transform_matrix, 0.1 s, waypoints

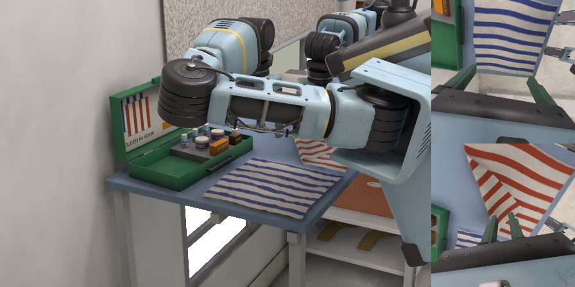R 359 -172 77, 6 -3 -100, -84 -55 -4, 24. L 370 130 166, 0 -1 -100, -100 7 0, 110. Base. Camera -302 1310 668, 51 -78 -37, -84 -54 -4
right matrix: 0.546 -0.836 0.061 0.359 -0.836 -0.548 -0.028 -0.172 0.057 -0.035 -0.998 0.077; gripper: 0.024
left matrix: -0.074 -0.997 -0.001 0.370 -0.997 0.074 -0.010 0.130 0.010 0.000 -1.000 0.166; gripper: 0.110
base: 0.000 0.000 0.000

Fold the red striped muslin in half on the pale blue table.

right matrix: 0.449 -0.893 -0.005 0.337 -0.893 -0.449 -0.004 -0.184 0.001 0.006 -1.000 0.047
left matrix: -0.074 -0.997 0.000 0.371 -0.997 0.074 -0.009 0.130 0.009 -0.001 -1.000 0.167
